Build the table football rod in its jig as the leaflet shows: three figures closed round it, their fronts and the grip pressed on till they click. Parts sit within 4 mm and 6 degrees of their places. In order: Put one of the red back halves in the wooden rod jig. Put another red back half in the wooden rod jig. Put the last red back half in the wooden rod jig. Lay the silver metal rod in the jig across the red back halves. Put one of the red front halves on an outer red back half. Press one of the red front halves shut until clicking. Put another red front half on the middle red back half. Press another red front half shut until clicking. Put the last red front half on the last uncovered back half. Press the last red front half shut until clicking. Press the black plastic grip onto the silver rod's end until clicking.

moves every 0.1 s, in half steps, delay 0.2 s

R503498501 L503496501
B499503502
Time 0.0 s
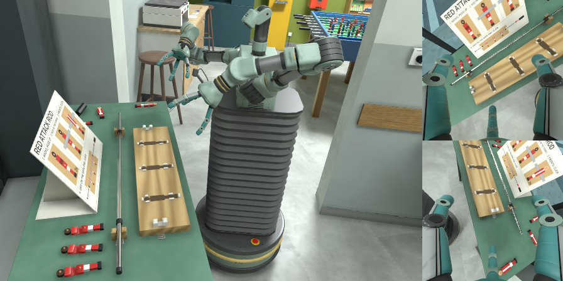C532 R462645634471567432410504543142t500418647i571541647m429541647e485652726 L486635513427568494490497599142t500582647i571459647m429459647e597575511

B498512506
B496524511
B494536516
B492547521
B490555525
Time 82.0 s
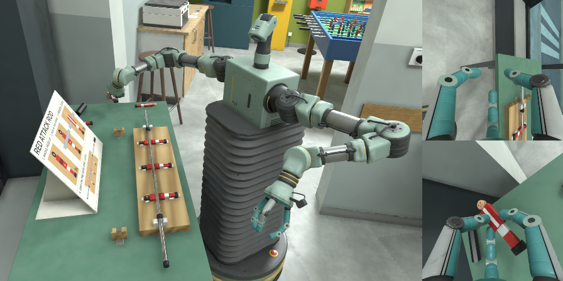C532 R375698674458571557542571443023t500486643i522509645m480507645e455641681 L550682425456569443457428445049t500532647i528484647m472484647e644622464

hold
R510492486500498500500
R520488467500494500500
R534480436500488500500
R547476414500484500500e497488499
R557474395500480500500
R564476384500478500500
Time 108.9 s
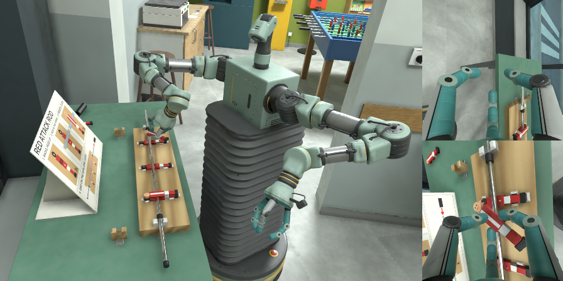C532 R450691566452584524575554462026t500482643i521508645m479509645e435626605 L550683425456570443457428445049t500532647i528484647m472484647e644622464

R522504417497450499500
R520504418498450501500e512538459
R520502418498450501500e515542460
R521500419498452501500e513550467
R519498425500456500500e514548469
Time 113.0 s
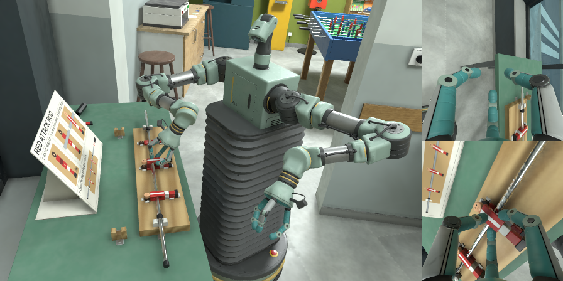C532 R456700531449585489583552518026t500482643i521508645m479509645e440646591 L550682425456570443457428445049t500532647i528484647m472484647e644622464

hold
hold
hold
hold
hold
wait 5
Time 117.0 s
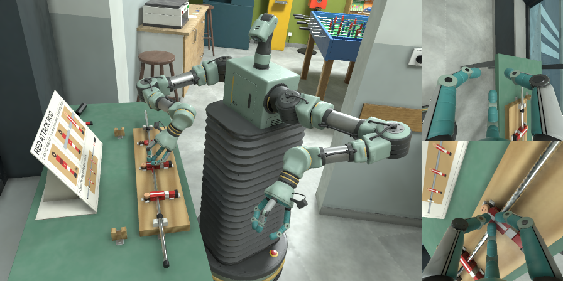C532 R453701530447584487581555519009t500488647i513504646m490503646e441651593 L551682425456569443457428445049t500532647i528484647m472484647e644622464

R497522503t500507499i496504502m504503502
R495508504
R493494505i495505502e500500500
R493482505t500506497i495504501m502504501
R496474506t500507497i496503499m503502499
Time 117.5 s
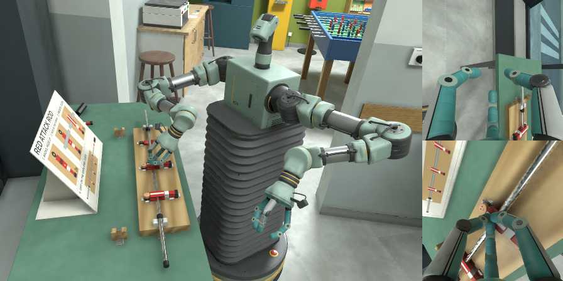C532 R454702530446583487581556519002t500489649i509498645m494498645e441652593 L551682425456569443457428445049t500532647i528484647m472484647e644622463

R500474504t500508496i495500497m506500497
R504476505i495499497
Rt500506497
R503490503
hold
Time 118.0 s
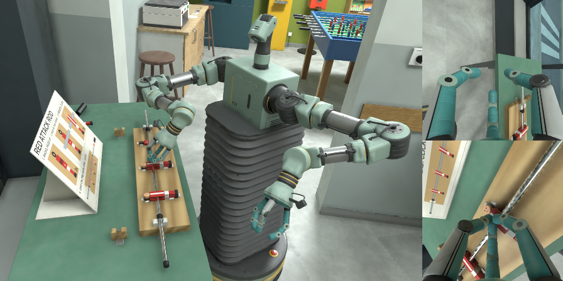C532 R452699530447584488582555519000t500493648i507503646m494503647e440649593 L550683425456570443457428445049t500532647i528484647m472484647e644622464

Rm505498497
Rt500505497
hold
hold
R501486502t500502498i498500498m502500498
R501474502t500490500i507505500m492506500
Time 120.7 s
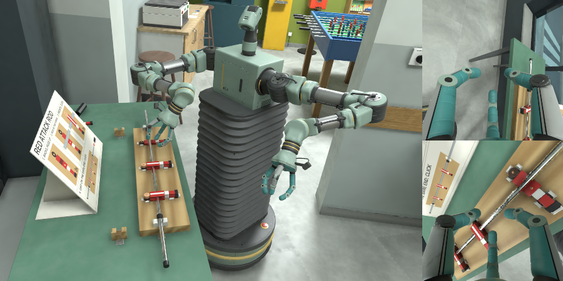C532 R452692558450584479577555533049t500467647i528516647m472517647e429641615 L566683471466570437467428439049t500532647i528484647m472484647e651622520

B475438533
B477443531
B479448528
B481455525
B484462521
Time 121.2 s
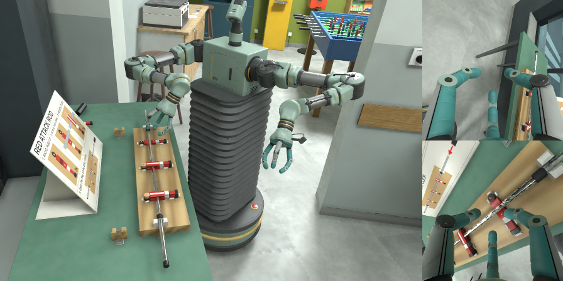C532 R448692580453584473572555542049t500467647i528516647m472517647e418641633 L571682507474569433474428436049t500532647i528484647m472484647e650622566

B488470516
R502498499 B492479511
B496489506
hold
hold
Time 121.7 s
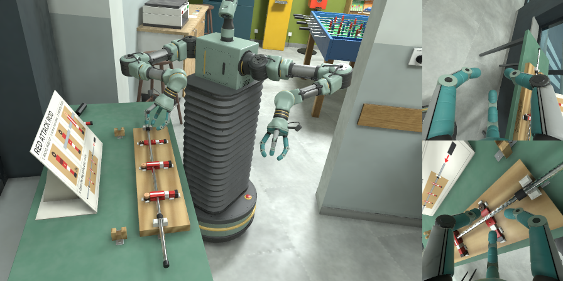C532 R444692590455584470570555546049t500467647i528516647m472517647e411641642 L572682525478569431478428434049t500532647i528484647m472484647e647622592

hold
hold
hold
hold
hold
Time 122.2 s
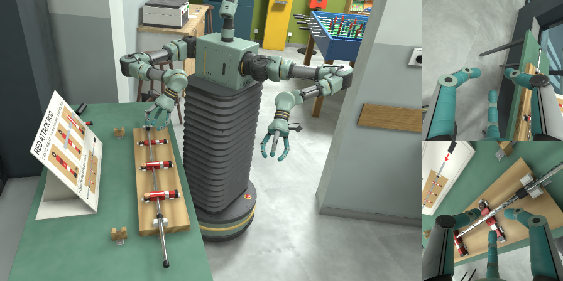C532 R445692589454584470570555547049t500467647i528516647m472517647e411641642 L573683525478570432479428434049t500532647i528484647m472484647e647622593

hold
hold
hold
hold
R482498509
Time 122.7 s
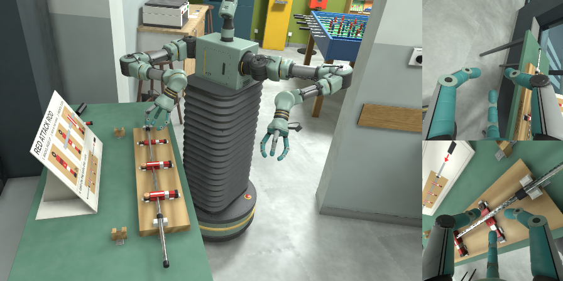C532 R445692589454584470570555547049t500467647i528516647m472517647e411641642 L573683525478570432479428434049t500532647i528484647m472484647e647622593

R463500516499502503500
R433500525497504503500
R408500534496506506500
R388494542496508506500e443532594
R376492546496510508500
R370486546495510508500
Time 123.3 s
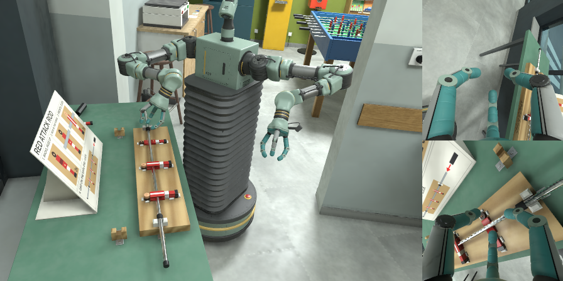C532 R436692592453583470570556545049t500467647i528516647m472517647e406643649 L573683525478570432479428434049t500532647i528484647m472484647e647622593

R368486547495510508500
R368486547495508508500
R369490549495508508500
R369494549495508508500
R368498547495510508500
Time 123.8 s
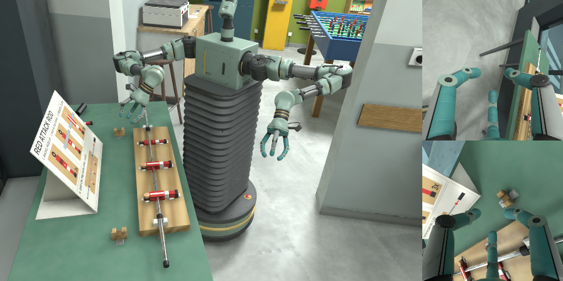C532 R410690601447579470569561539049t500467647i528516647m472517647e395648671 L573682525478570432479428434049t500532647i528484647m472484647e647622593

R368500547496510508500
R368504547497510510500
R370508546497508510500
R370516546495508510500
R374528547495508508500
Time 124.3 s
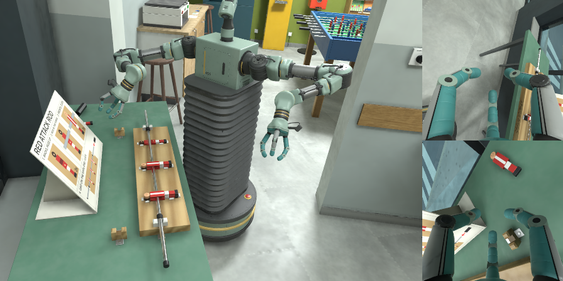C532 R384690610441576472568565532049t500467647i528516647m472517647e391651691 L573682525478570432479428434049t500532647i528484647m472484647e647622593

R378542546495508508500
R391558541496506508500
R406568535496506508500
R429562527
R450548521
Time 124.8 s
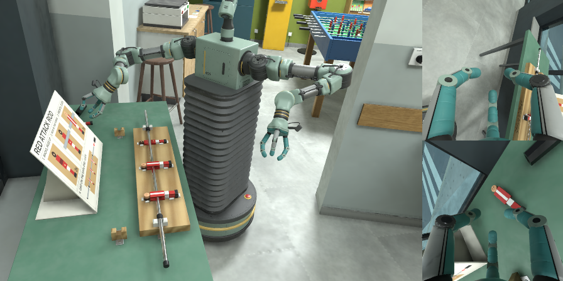C532 R358697619435572474566570527049t500467647i528516647m472517647e391653704 L572682525478570432479428434049t500532647i528484647m472484647e647622593

R471528513499502503500
hold
hold
hold
hold
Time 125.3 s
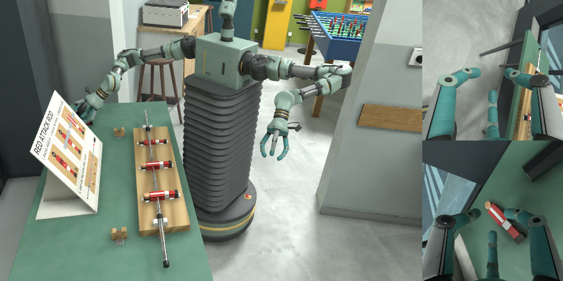C532 R347706622433570475565572525049t500467647i528516647m472517647e392657707 L572682525478570432479428434049t500532647i528484647m472484647e647622593

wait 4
R502496499
hold
hold
hold
R493508498
R487520494
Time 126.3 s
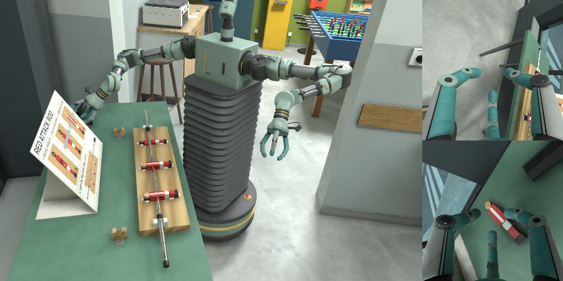C532 R348706622433569475565572525049t500467647i528516647m472517647e392657707 L572682525478570432479428434049t500532647i528484647m472484647e647622593

R486532492
R492532495
R496524500
R499512503
hold
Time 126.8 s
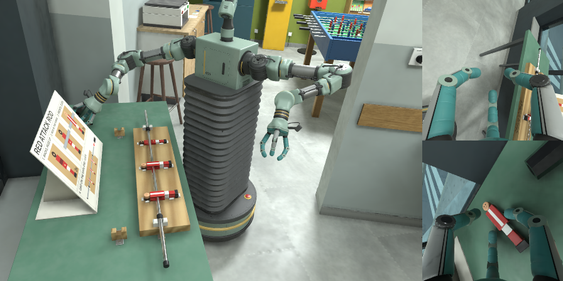C532 R346711621433570475565572525049t500467647i528516647m472517647e393659705 L572682525478570432479428434049t500532647i528484647m472484647e647622593

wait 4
R499500503i500501500
Rm500501500
hold
hold
R501502502t500509500i493497500m508497500
R501504502t500503499i497499499m503499499
Rt500506498i493496498m507497498
R500504500t500509497i489494496m511494496
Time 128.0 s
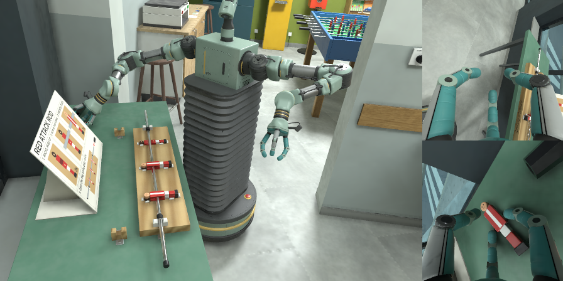C532 R345712621433569475565572525047t500469647i527515646m473515646e393659705 L573682525478570432479428434049t500532647i528484647m472484647e647622593

Rt500510497i489494496m511494496
hold
hold
R501496502m508498498
Ri492498498
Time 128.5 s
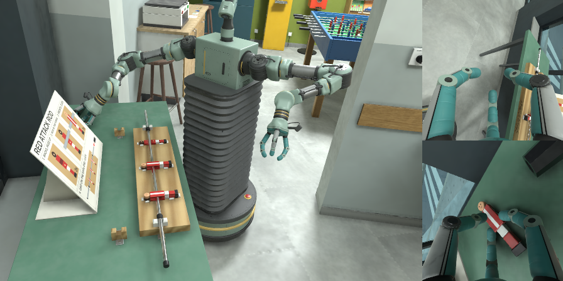C532 R345713621433570475565572525027t500481644i521509645m479509645e393660705 L572682525478570432479428434049t500532647i528484647m472484647e647622593

hold
hold
hold
R501496502
hold
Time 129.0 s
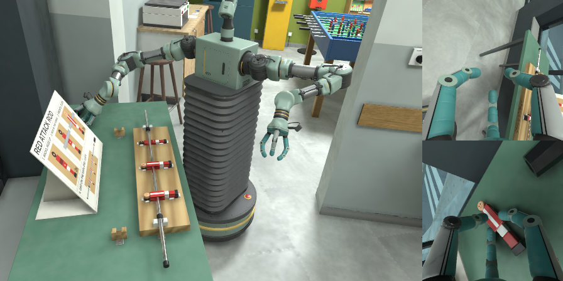C532 R345713621433570475565572525026t500482643i521508645m479508645e393660705 L572682525478570431479428434049t500532647i528484647m472484647e647622593

hold
R501496502
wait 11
R501496502
R501492502
R501484504
R503470503
R505454502
R512440504
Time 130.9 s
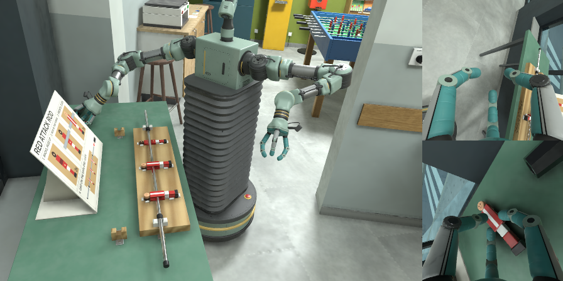C532 R345712621433569475565572525026t500482643i521508645m479508645e393660705 L572682525478570432479428434049t500532647i528484647m472484647e647622593

R517430506
R520436508
R517448506
R510468505
hold
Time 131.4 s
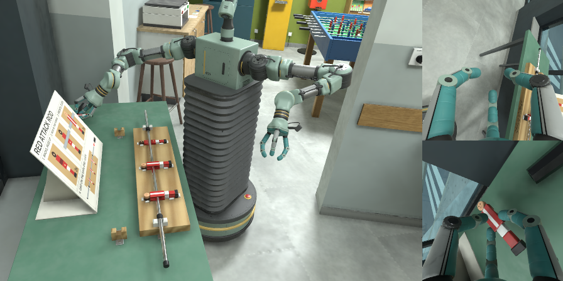C532 R348701621433569475565572525026t500482643i521508645m479508645e392655707 L572682525478569431479428434049t500532647i528484647m472484647e647622593

R503494503
hold
hold
hold
hold
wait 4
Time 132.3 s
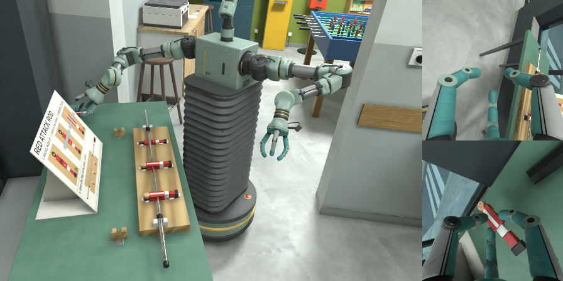C532 R349698622433569475565572525026t500482643i521508645m479508645e391654707 L572682525478570431479428434049t500532647i528484647m472484647e647622593

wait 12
R515490494
R534482487500502500500
R564472472
R589468463500504500500
R610466452
R620468449500504500500
R625474447499504498500
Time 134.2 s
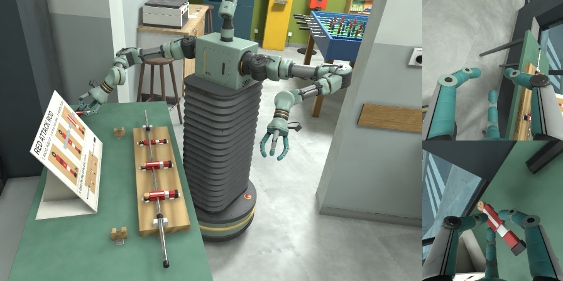C532 R357695618433570475565572524026t500482643i521508645m479508645e391654703 L572682525478570431479428434049t500532647i528484647m472484647e647622593

R627478446499504498500
R629484445501504497500t500499500
R629486445502504499500
R631490445500506500500e528468374
R631494445e533432366
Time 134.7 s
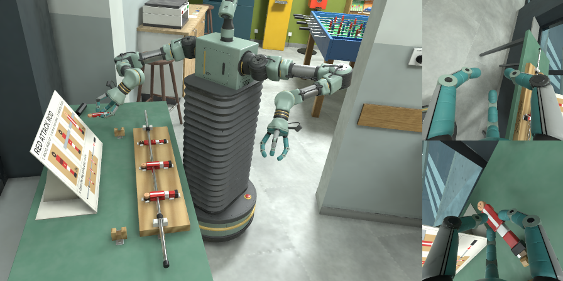C532 R382690607433570477567571522026t500482643i521508645m479508645e393656685 L572682525478570432479428434049t500532647i528484647m472484647e647622593

R631496445500506500500e540400361
R628500448e556398359
R626504449501506497500
R626508449501506497500
R626510449
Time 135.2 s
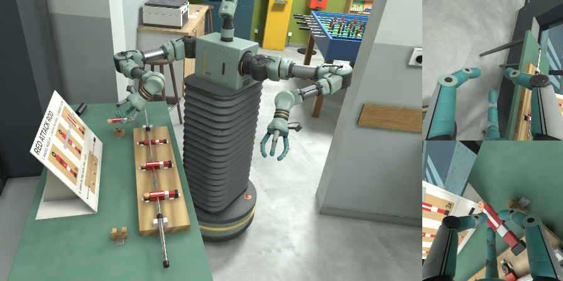C532 R409690595432570479567571520027t500481643i521508645m479508645e400642658 L573682525478570431479428434049t500532647i528484647m472484647e647622593

R626510449499504498500
R624510449499504498500e603482398
R617506452499504498500e603492410
R597504462e587498431
R571500473500502500500e565500452
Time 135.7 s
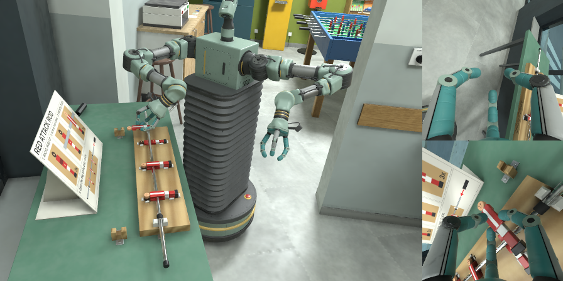C532 R434692584432571482568571518027t500481643i521508645m479508645e418632634 L573683525478570432479428434049t500532647i528484647m472484647e647622593

R542500486
hold
hold
hold
hold
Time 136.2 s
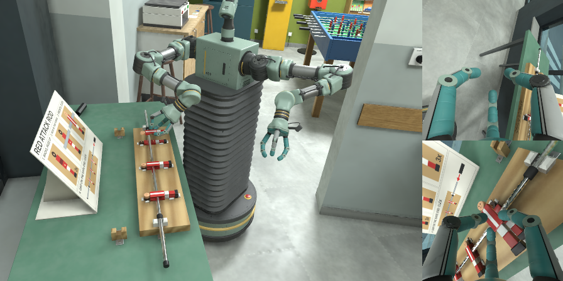C532 R448693578431571483569571517027t500481643i521508645m479508645e431632624 L573682525478570432479428434049t500532647i528484647m472484647e647622593

hold
hold
hold
hold
R499496503
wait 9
R499500503
R494514502
R491528499499502498500
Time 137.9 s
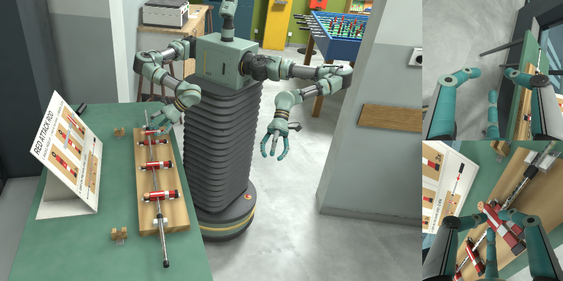C532 R448693578432571483569570517027t500481643i521508645m479508645e431632624 L573682525478570432479428434049t500532647i528484647m472484647e647622593

R489540498
R489544500
R492540501
R496530501
R499516503
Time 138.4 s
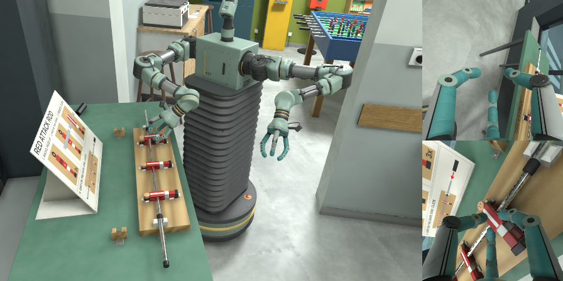C532 R446700577432571484570570517027t500481643i521508645m479508645e430637625 L573683525478570432479428434049t500532647i528484647m472484647e647622593

hold
hold
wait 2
R499498503
hold
hold
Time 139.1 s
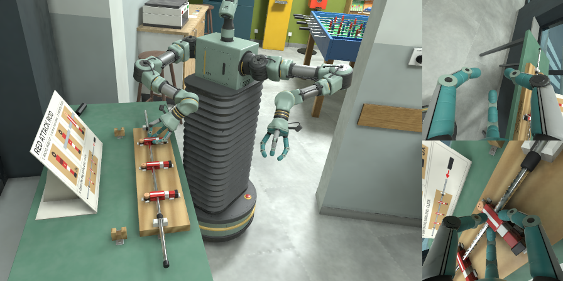C532 R446703577432571483569570517027t500481643i521508645m479508645e430641625 L573682525478570432479428434049t500532647i528484647m472484647e647622593

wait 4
Rt500499501i493500498m507500498
R500496504t500495502i498503500m502503500
R500494504t500490503i504506501m496506501
R500492504t500490502i505507501m495506501
R501492502i505506501m495506501
R501488502t500497501
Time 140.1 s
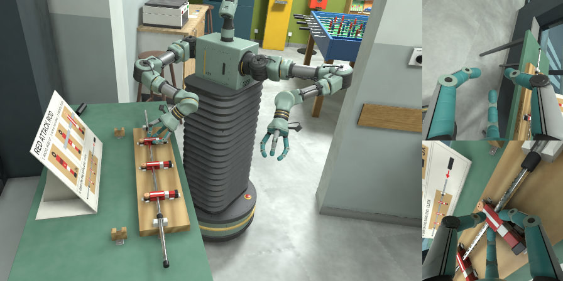C532 R446703577432571483569570517032t500477645i522510646m478510646e430641625 L573682525478570432479428434049t500532647i528484647m472484647e647622593

R501482502m499501501
R501478502i500500501
R500476504
R500476504i500499500
R499482503
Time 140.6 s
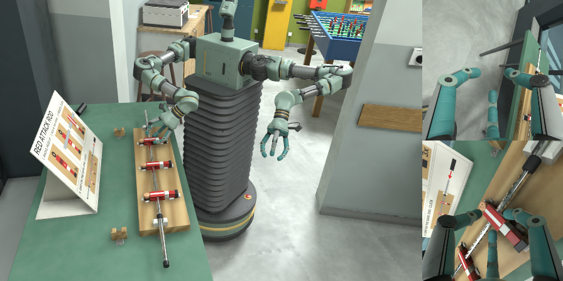C532 R446701577432571483569570517045t500470647i526516647m474515647e430639625 L573683525478570432479428434049t500532647i528484647m472484647e647622593

Re500500500
hold
hold
hold
R497498503t500505500i496498500m505497500
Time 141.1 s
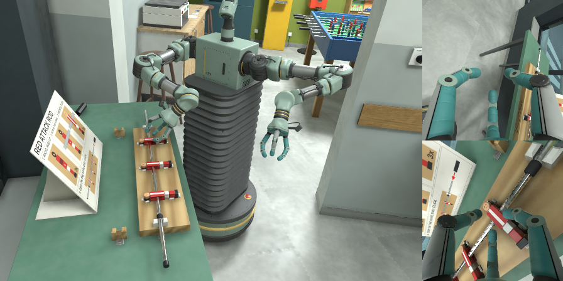C532 R446698577432571483569570517045t500470647i526515647m474515647e430637625 L573683525478570432479428434049t500532647i528484647m472484647e647622593

R494498502499500503500i495498500
R490500502t500505500m505497500
R487500500t500505500i495498500m506497500
R485502499499502503500t500505500i496497500m505497500e500498500
R487502499t500505500i496497500m506497500e500496500
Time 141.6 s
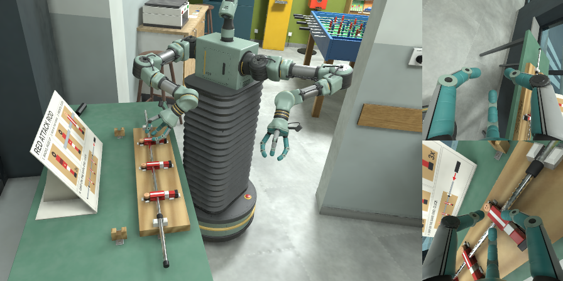C532 R445698577431571483569571516034t500475647i522513647m479512647e430637625 L573682525478570432479428434049t500532647i528484647m472484647e647622593

R489500500499500503500t500505500i496497500m506497499e505492496
R492502501t500505500i495498500m506497499e500502500
R494506502t500505500i495498500m505497500
R496510501t500505500i495498500m504497500
R499516503t500505500i495497500m504497500
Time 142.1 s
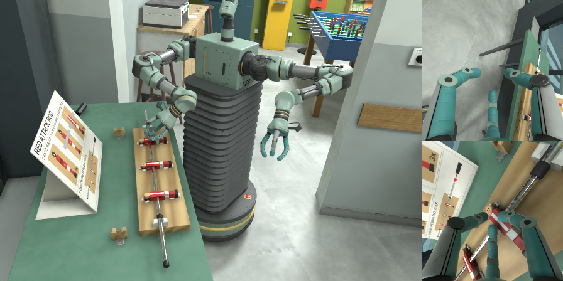C532 R443699576430570483568572516018t500483647i516509647m487508647e429636625 L573683525478570432479428434049t500532647i528484647m472484647e647622593

R499518503t500505500i495497500m505497500
R500522504t500505500i496498500m505497500
R500524504t500505500i495500500m505499500
R497526503t500506500i495501501m504501501
R495528504t500507499i495503501m504502501
